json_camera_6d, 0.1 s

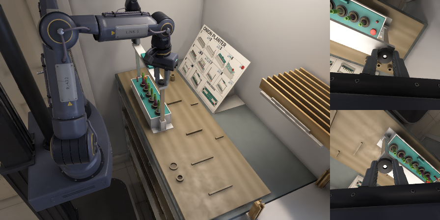R -12 -112 940, 0 72 69, -91 -28 30, 27. L -141 -336 1178, 0 73 68, -66 -51 55, 27. Base. Camera 854, 0 -73 -69
{"right": {"position": [-0.012, -0.112, 0.940], "rotation": [-0.413, 0.628, -0.660, -0.911, -0.284, 0.301], "gripper": 0.027}, "left": {"position": [-0.141, -0.336, 1.178], "rotation": [-0.752, 0.451, -0.482, -0.660, -0.514, 0.548], "gripper": 0.027}, "base": [0.000, 0.000, 0.000]}

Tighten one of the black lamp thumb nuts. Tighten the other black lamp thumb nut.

{"right": {"position": [-0.012, -0.112, 0.940], "rotation": [-0.414, 0.627, -0.661, -0.910, -0.285, 0.299], "gripper": 0.041}, "left": {"position": [-0.140, -0.336, 1.178], "rotation": [-0.750, 0.451, -0.484, -0.661, -0.513, 0.547], "gripper": 0.041}, "base": [0.000, 0.000, 0.000]}
